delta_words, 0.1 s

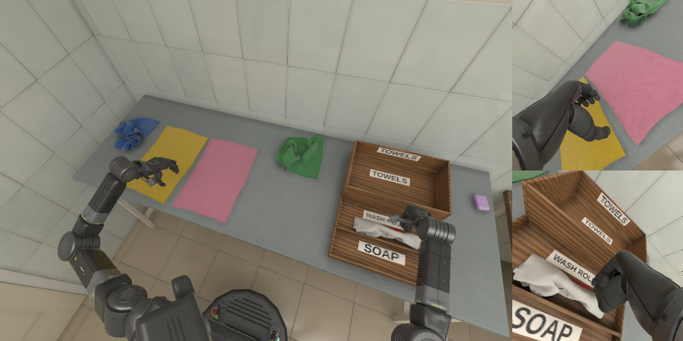R 480 918 322, -2 100 -4, 36 4 93, 0, tips 21 44 81, 17 48 124, 6 43 75, -10 40 67, -23 38 59. L -430 857 527, 0 100 0, -54 0 -84, 59, tips 15 -10 125, 21 -84 125, 4 -84 125, -13 -85 122, -28 -87 109. Base. Camera 1010, -6 84 54, 100 7 0

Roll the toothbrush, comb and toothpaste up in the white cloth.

R right 12 down 15 away 10 tipnear 3 tipleft 1t500500500i500499500m500500500r500499500l500500500 L right 0 open 1t500500500i500500500m500500500r500500500l500500500 B500500500
